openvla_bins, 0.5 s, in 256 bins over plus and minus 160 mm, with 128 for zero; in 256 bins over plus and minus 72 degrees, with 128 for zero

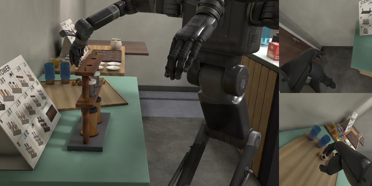R -338 -155 1614, -4 95 31, -49 -29 82, 38, tips 15 20 125, 24 73 126, 6 73 125, -10 40 66, -22 39 60. L 113 -59 775, -5 95 31, 69 -20 70, 96, tips 15 12 123, 21 -106 124, 4 -106 125, -13 -107 122, -28 -104 102. Base. Camera 528, 4 -95 -31

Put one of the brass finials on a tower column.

112 153 180 126 161 138 100 128 128 128 128 128 128 128 128 128 128 128 128 128 128 128 128 128 128 128 128 128 255 128 128 128 128 128 128 128 128 128 128 128 128 128 128 128 128 128 128
